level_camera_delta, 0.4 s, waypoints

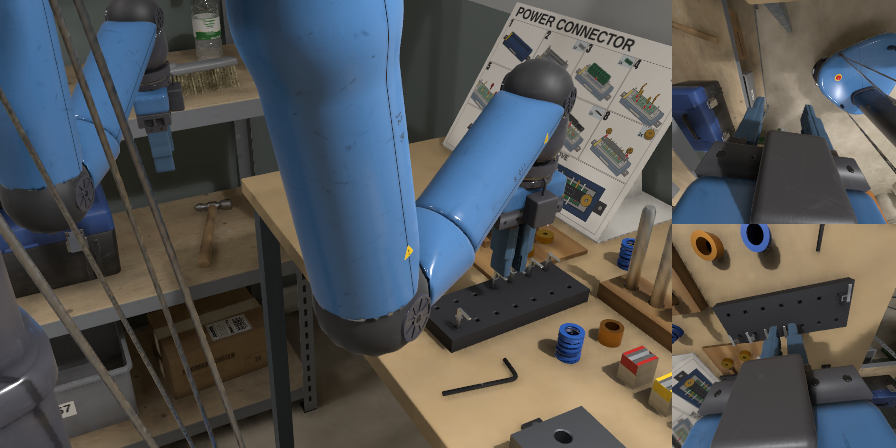R 208 469 711, -2 100 5, -89 0 -45, 14. L -286 439 996, 2 99 11, 21 10 -97, 54. Base. Camera 545, -1 50 87, 100 2 0

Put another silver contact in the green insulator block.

R500516500500500500500 L501500500 B500500500
